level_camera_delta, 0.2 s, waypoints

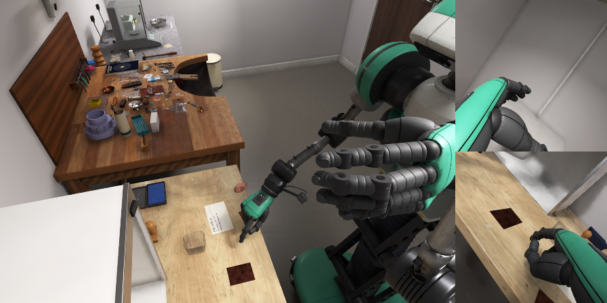R 47 826 545, -16 98 -13, -78 -20 -60, 0, tips 33 78 94, 29 109 121, 5 40 64, -10 37 59, -22 38 55. L 98 194 228, -95 11 30, 32 31 90, 96, tips 15 12 123, 21 -106 124, 4 -106 125, -13 -107 122, -28 -104 102. Camera 854, -3 66 75, 100 5 0

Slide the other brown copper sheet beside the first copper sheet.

R491499448500508501500t500500500i500500500m500500500r500500500l500500500 L500500500500500500500
